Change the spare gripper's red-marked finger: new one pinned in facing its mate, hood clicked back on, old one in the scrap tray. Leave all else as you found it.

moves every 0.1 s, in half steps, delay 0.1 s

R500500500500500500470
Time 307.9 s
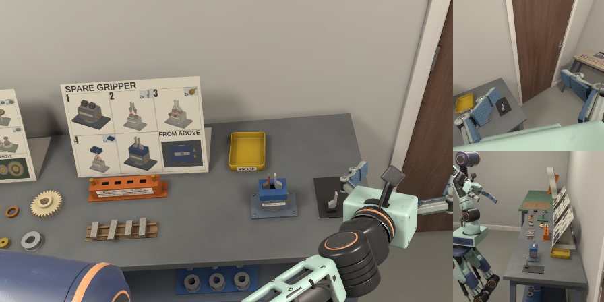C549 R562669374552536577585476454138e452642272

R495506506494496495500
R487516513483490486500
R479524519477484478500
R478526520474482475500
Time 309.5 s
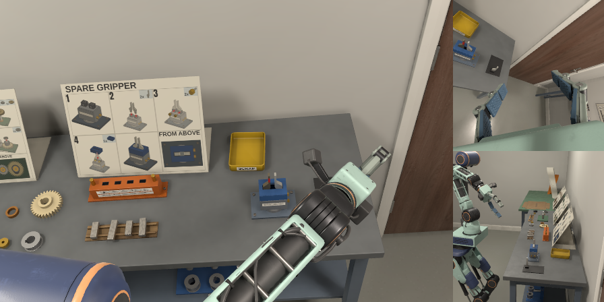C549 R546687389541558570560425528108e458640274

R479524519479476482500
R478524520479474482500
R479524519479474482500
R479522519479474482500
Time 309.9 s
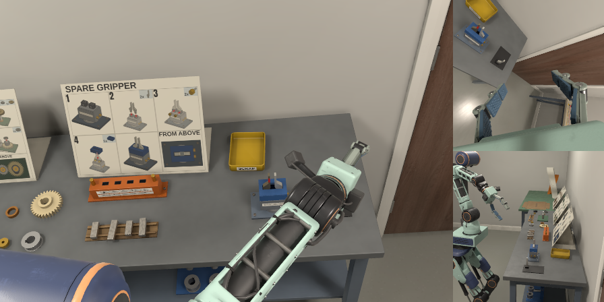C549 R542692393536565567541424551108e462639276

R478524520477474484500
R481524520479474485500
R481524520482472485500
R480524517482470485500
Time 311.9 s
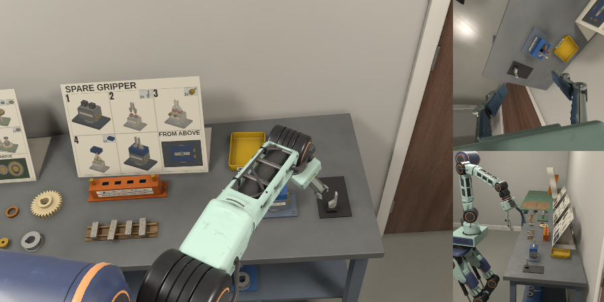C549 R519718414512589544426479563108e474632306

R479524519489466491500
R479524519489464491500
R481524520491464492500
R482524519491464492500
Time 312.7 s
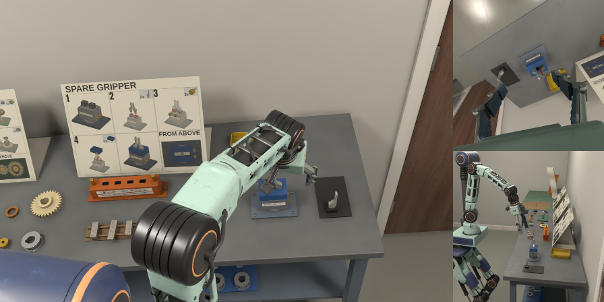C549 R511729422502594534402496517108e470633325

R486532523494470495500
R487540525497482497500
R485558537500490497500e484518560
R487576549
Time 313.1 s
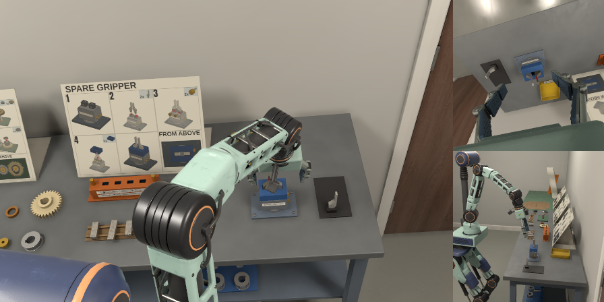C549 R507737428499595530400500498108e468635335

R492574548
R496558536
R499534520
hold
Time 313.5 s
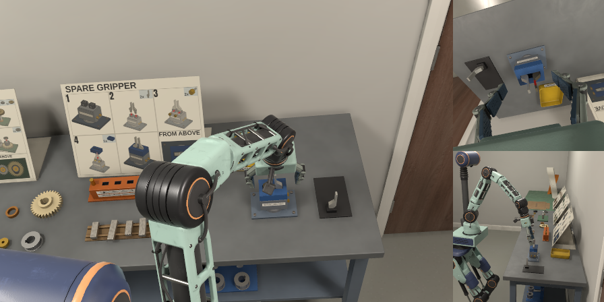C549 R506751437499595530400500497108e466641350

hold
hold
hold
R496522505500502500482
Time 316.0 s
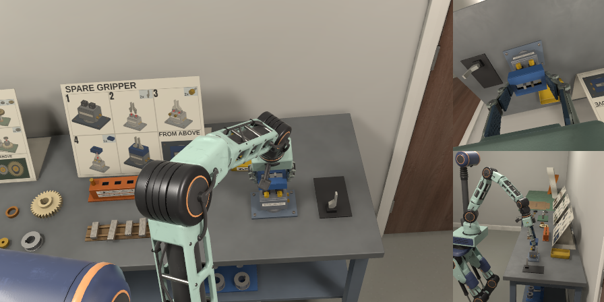C549 R504747439500595531400500500075e466642351

R436450496
R409496494
R404536493
R411560494
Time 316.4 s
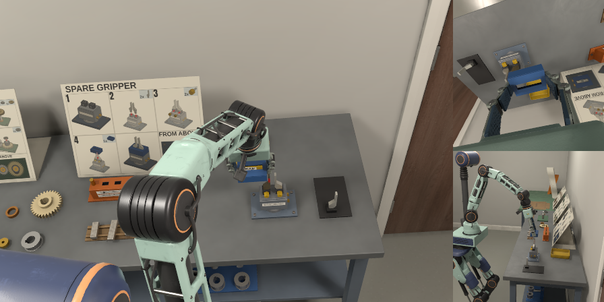C549 R489740438500595531400500500075e461638342

R426578495
R440588494
R454598496
R467600496
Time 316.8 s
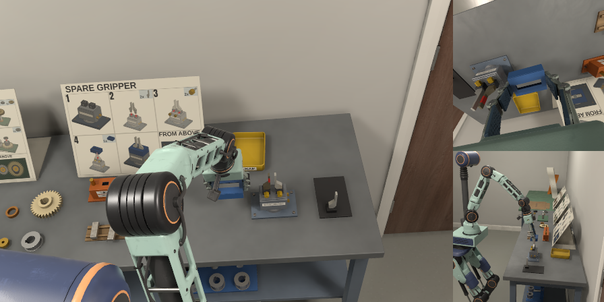C549 R474757437500595531400500500075e456640345

R481588497
R493572499e495526543
R498552499
R498532499
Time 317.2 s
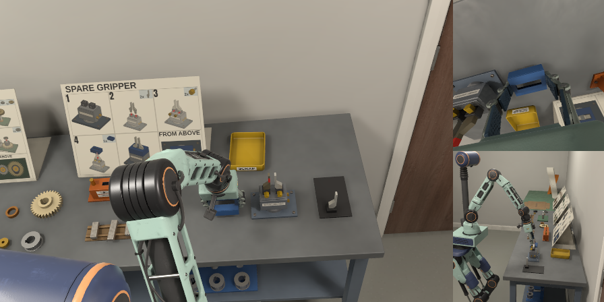C549 R470776437500595530400500500075e453646356

R501514498
R500506500500500500521
hold
R500500500
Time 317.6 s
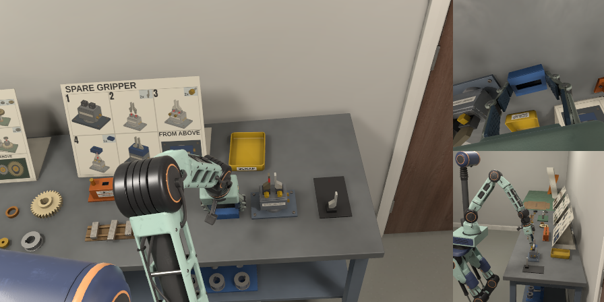C549 R470779437500595531400500500083e454647358

hold
hold
hold
R503474500
R507446495500500500460
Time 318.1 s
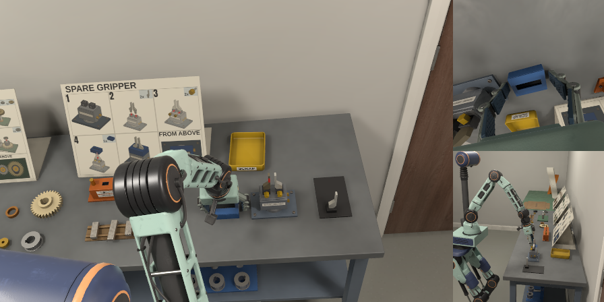C549 R470778437500595531400500500096e454647358

R524428481500500500460
R547428469500500500460
R566434464500500500460
R577444468497500500460
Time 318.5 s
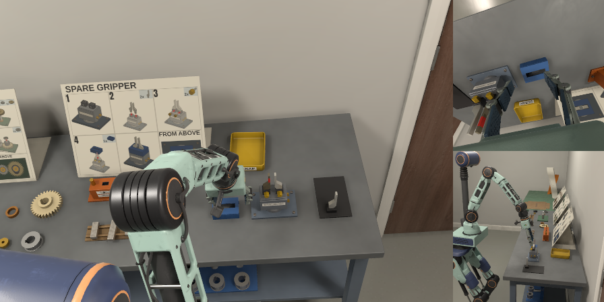C549 R477763432500595531400500500069e457641348

R587462484497500500460
R591480500
R573496512
R549504513
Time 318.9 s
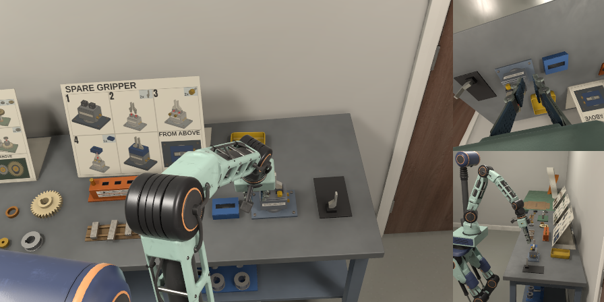C549 R496756429499595531400499500022e464638343

R524506509
R507502504
hold
hold
R500512503
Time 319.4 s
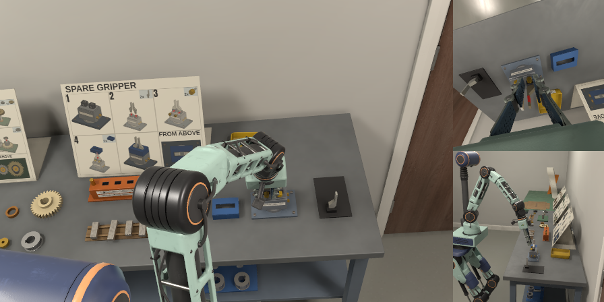C549 R500757431500595530400500500022e466640347

R499522507
R499526507
R499520507e493508518
R500514503
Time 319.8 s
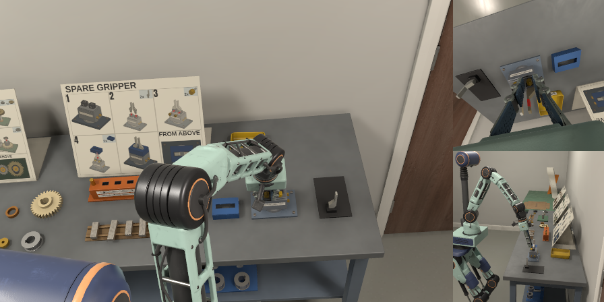C549 R500760432500595530400500500022e466641349

R500506503
hold
R500500500
R500500500501500498478
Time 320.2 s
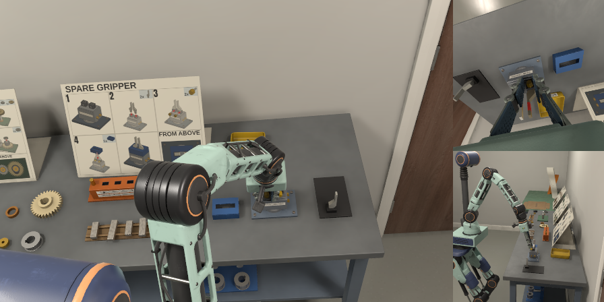C549 R500762433500595530400500500022e465642351

hold
hold
R500500500
hold
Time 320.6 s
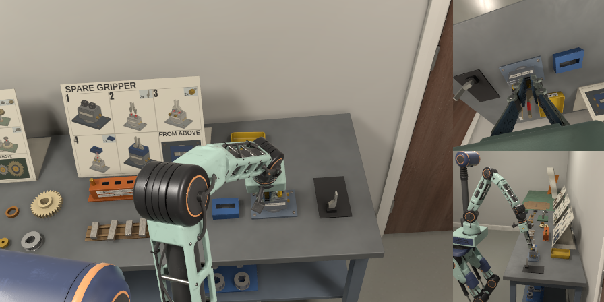C549 R500762433500595531400500500013e465642351

hold
hold
hold
R499500494
R499500489
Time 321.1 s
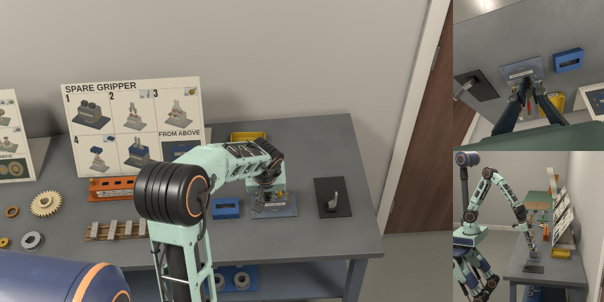C549 R500762433500595531400500500012e465642351

R500500484
R500500487
R499500492
R500500497
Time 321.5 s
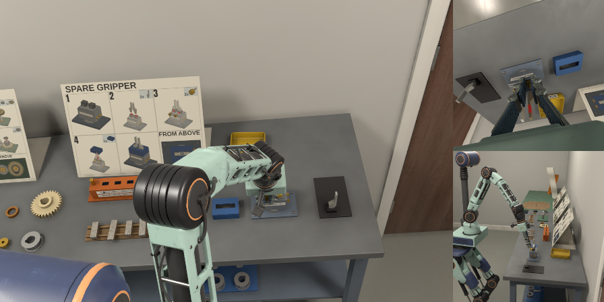C549 R500762430500595531400500500012e465641349

hold
hold
R500500500500500500510
hold
hold
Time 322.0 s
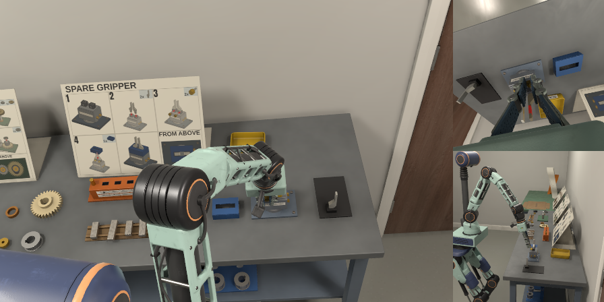C549 R500762430500595531400500500013e465641349

hold
R500490497
R501470493
R501460490500508500508
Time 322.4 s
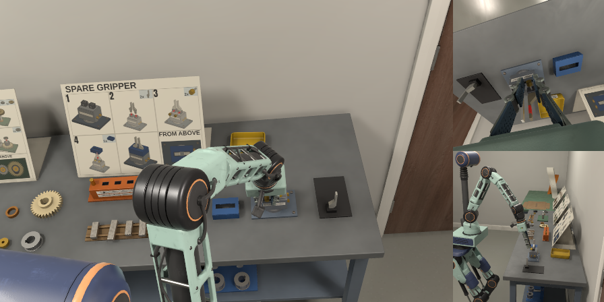C549 R500761429500595531400501500022e465640348

R501464493500522500500
R500472497499534502500
R502476501499538502500
R502474501498538499500
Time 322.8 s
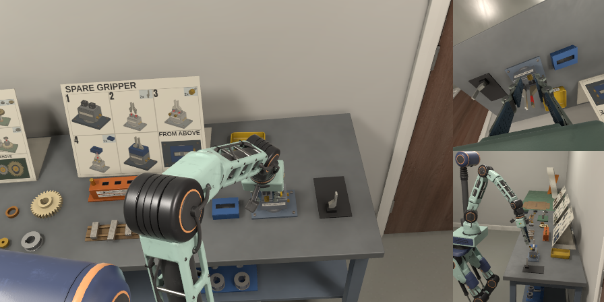C549 R500754428504595530401500515030e463638342

R502474501498538499500
R500474500500538500500
R502476501500538500500
R500476503500538500500
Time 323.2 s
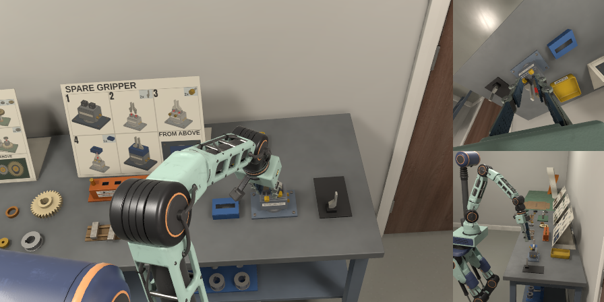C549 R500748428513595527409500542030e459638340

R501480506500538500500e467508509
R501482506500538500500
R499482507498538499500
R501484511498538499500
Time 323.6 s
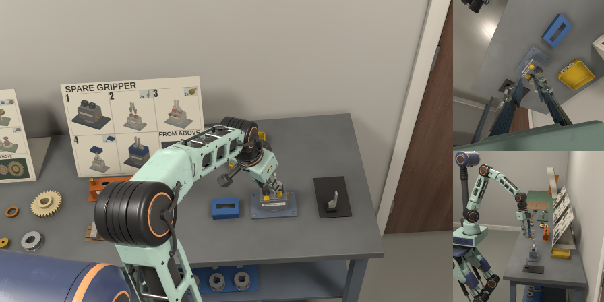C549 R500743429519595523425499566030e452639341

R501488514501538498500
R501490514501538498500
R501490514500538500500
R500492516500538500500
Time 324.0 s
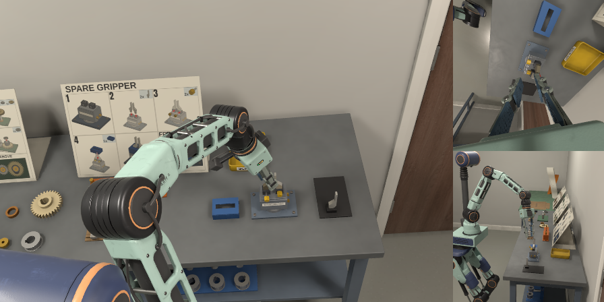C549 R501740431526595516447500585030e445643346

R500496518500538500500
R500498521500536500500
R502500523500536500500
R499500523500536500500
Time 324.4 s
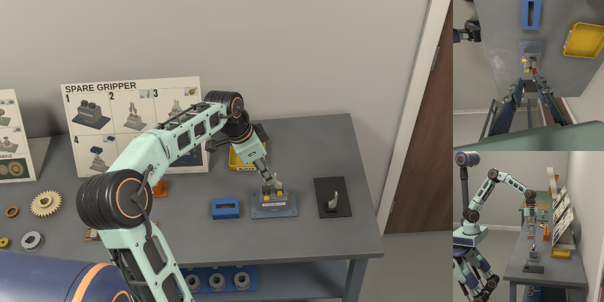C549 R501739435529595508473500596030e440649355

R499502523500536500500
R500502518501528498500
R501502508501514498500
hold
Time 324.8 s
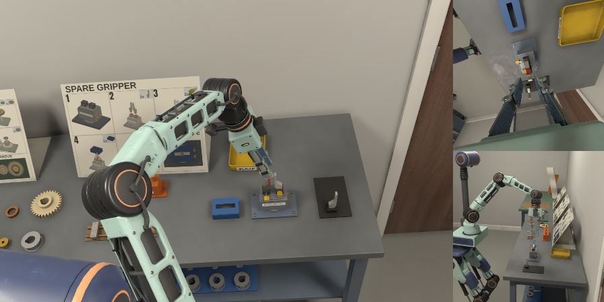C549 R501739440531595500498500600030e437656364

R500500500
hold
R500508500500500500492
R500520500
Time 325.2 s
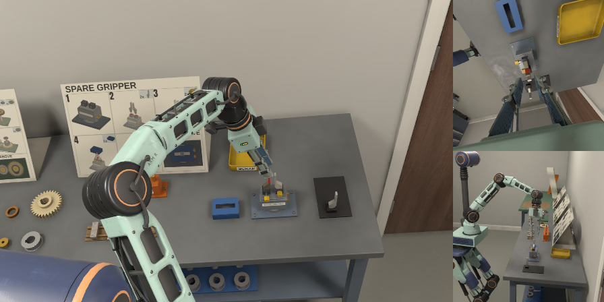C549 R501739440531595500500500600030e437657364

R500532500
R500538500502498501500
R500536500
R501528498
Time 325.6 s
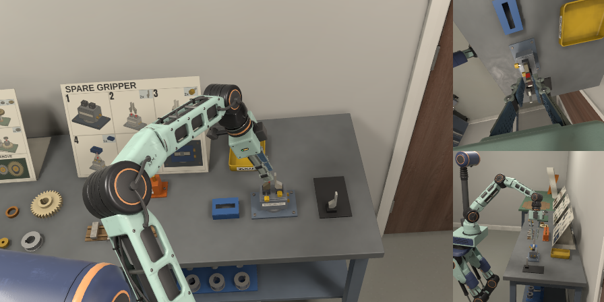C549 R501745440530595501499500600022e437658366

R500520500
R498512499
hold
hold
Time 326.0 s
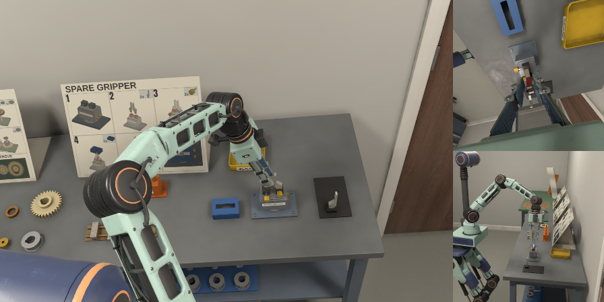C549 R501750440530595501499499600022e436659367

R500500500500500500478
hold
hold
hold
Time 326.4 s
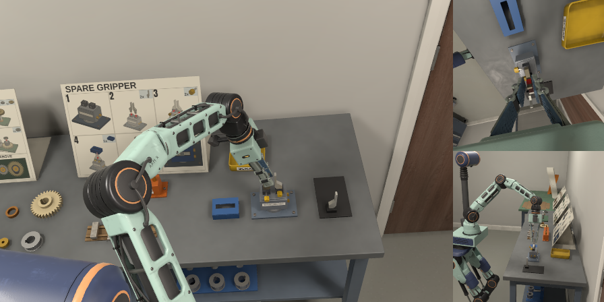C549 R501750440530595501499499600013e436659367

hold
hold
hold
hold
R500480500e497498497
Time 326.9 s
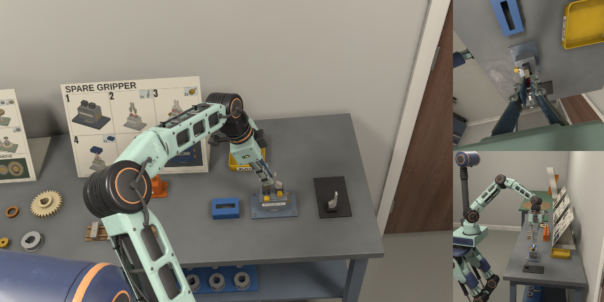C549 R501750440530595501499499600010e436659367

R499458502
R498442506
R495440512500498500500
R494456516500488497500
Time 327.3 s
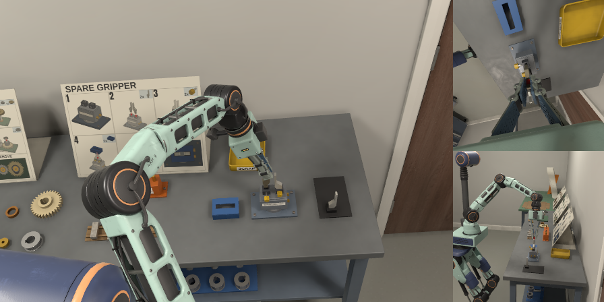C549 R500743440530595501499499600010e436658365

R495478519501478493500
R492492522501470490500
R492496525502466488500
R490500528503464490500
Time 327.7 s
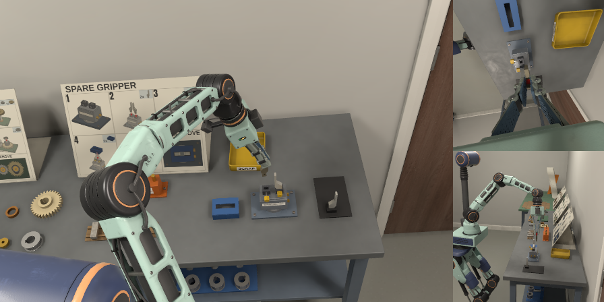C549 R499736444534594506484499599010e437656363

R488504529503464490500
R489506532505462488500
R489506532506462490500
R487504531506464490500
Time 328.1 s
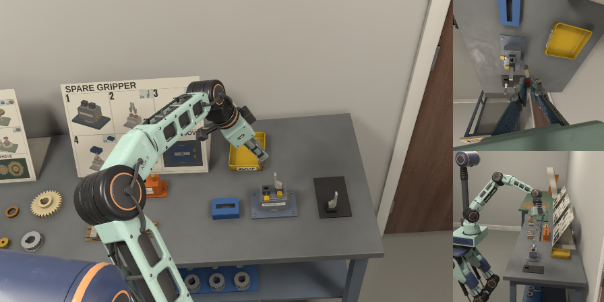C549 R497737451538591518458500591010e436654360

R486504533506464490500
R487506534508464491500
R489506532508464494500
R489506532508464494500
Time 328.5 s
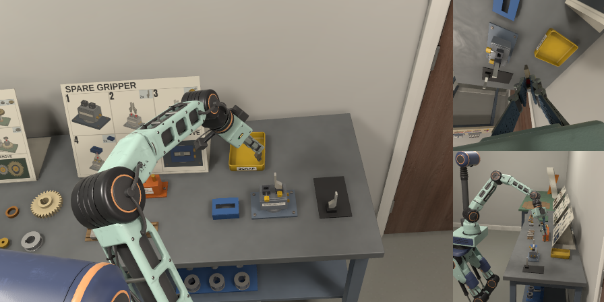C549 R494738458538586533435500576010e437652357

R487506531509464492500
R487506531511464493500
R487508531509464495500
R490510531509462495500
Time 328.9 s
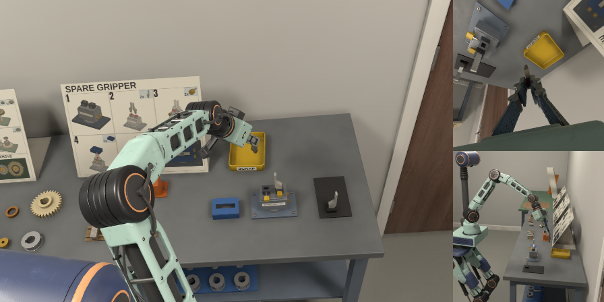C549 R491740465532582548417500556010e442648355

R490510531511462496500
R491512529510464498500
R491512529510464498500
R493514528511466499500
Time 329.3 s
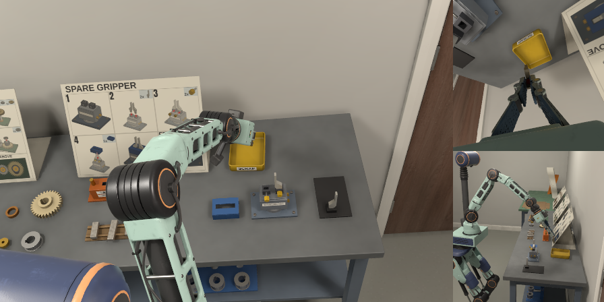C549 R489742472520577561405500531010e455645356

R493516530510472501500
R493530546504484501500
R494546560502494501500
R496550554
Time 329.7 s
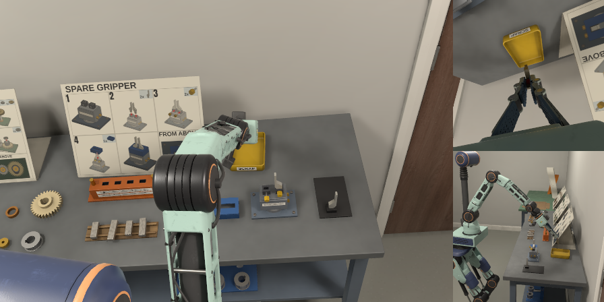C549 R488746480508573568401500512010e470647360

R502540535
R503522515
hold
R500500500
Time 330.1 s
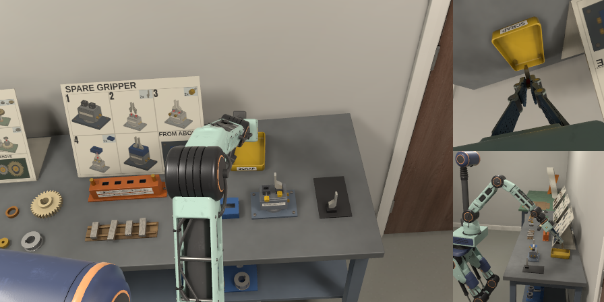C549 R488755488508572569401500511010e472654369

hold
R500502503
R501516511
R500532521
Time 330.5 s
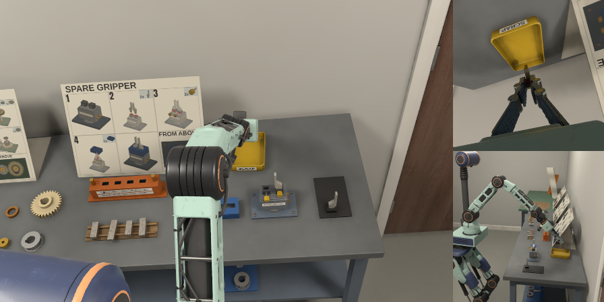C549 R488755489508572569401500511010e472654369

R499540526
R500540521
R501534514
R501526508
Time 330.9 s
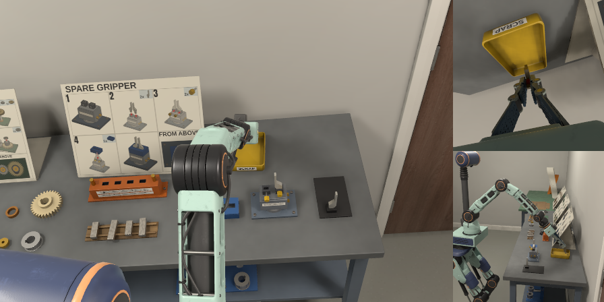C549 R488764494508573568401500511010e472660375

R501514506
R500508503500498500524
hold
hold
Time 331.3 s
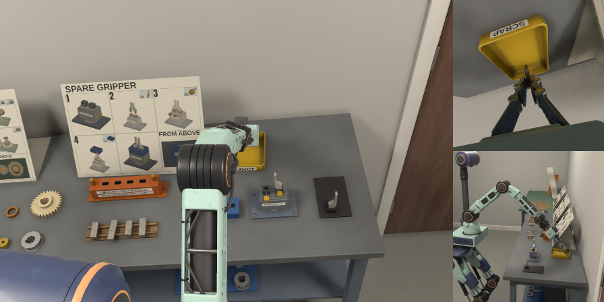C549 R488767495507572569401500511013e474663378

hold
hold
hold
hold
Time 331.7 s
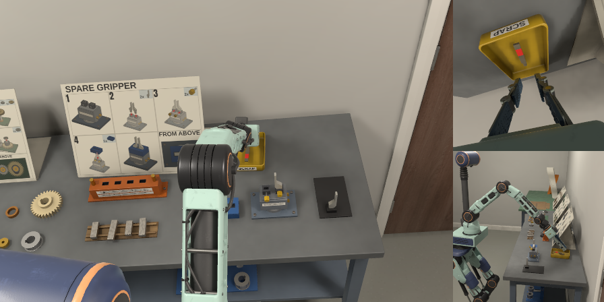C549 R488767495507572569401500511034e474663378

hold
R497478485497512500500
R498454467492524501500
R496434458492530501500
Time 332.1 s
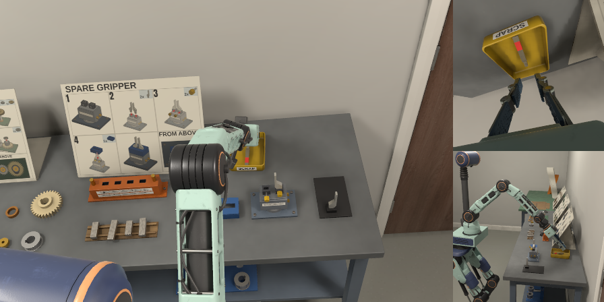C549 R488764492511574567401500516034e471661377

R504428454489536501496
R513430451487538503500
R520434449489540504500e418496468
R536444447489540504500e441500477
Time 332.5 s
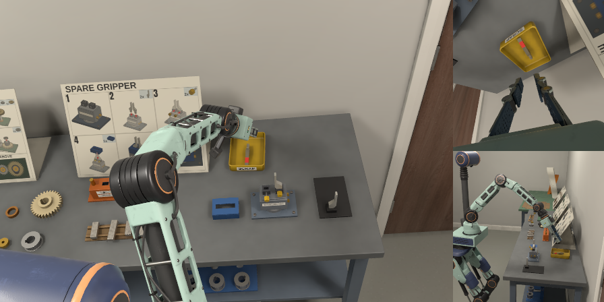C549 R489750482524579556408500540030e449656369

R546452448489538504500e463502485
R558460447491538505500
R565466444489538507500
R567468444489538507500
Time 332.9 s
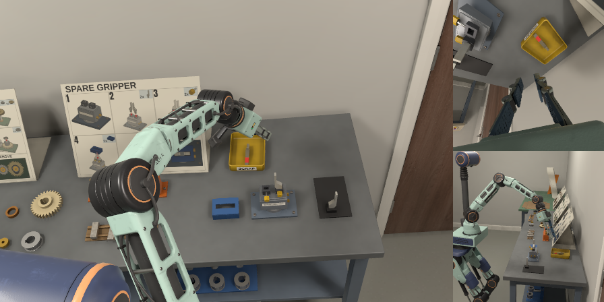C549 R500740470534584542423499564030e441655364

R570472444491538508500
R570476444492538509500
R570478444492538509500
R570484444492538509500
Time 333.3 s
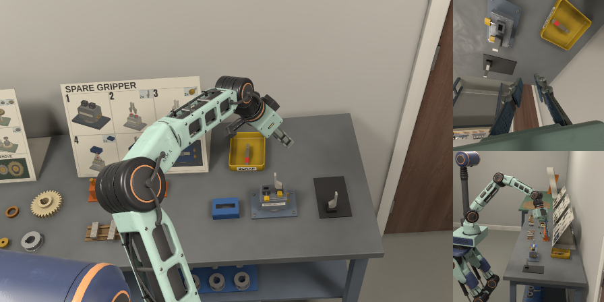C549 R514734458538589527444499583030e443655365

R570488444492538509500
R570492444494536510500
R569496443497536510500e529510522
R565506447497536510500e529514524
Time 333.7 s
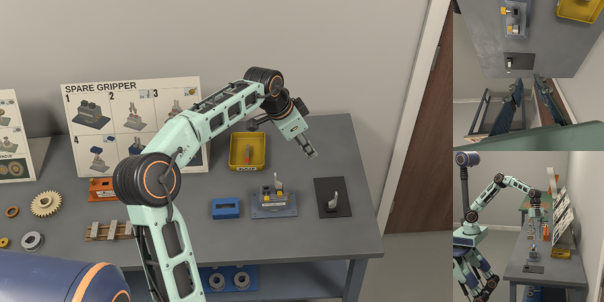C549 R530731446536592512469500595030e450655368

R557516454497536510500
R550532459498532509500
R542548465499524507500
R529572475
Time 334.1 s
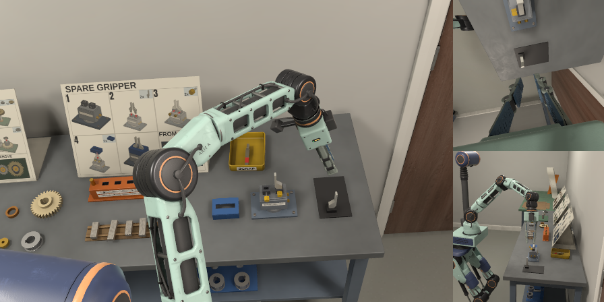C549 R542736436531595502494500600030e457658373

R520590485
R508580494
R503556497
R498528499
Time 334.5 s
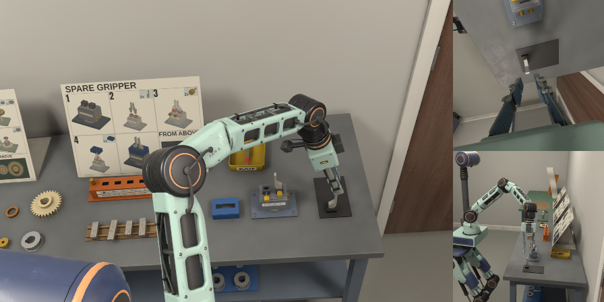C549 R545753433530595501496500600030e459663378

R500510500
hold
hold
R500498500500502500500
hold
